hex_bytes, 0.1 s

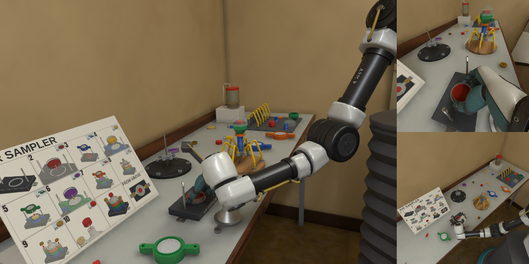R -39 424 796, -54 79 29, 47 0 88, 32, tips 15 15 124, 15 78 125, 6 45 62, -10 43 56, -22 42 51. Base. Camera 461, -2 28 96, 100 7 0

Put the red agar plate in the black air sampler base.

800800800800800800AD67FB7BF8067FA83A807800800800800800800800800800800800800
